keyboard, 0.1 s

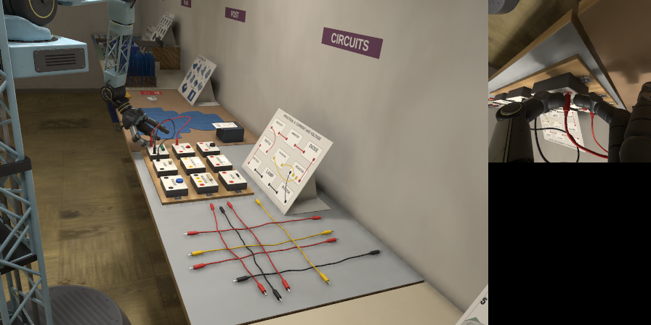R -362 658 1679, 63 74 -24, 29 6 96, 13, tips 0 -20 158, 30 125 157, 0 16 160, -30 124 157. Base. Camera 712, 3 39 92, 100 -8 0

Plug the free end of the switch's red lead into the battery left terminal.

> d2 r9 s1
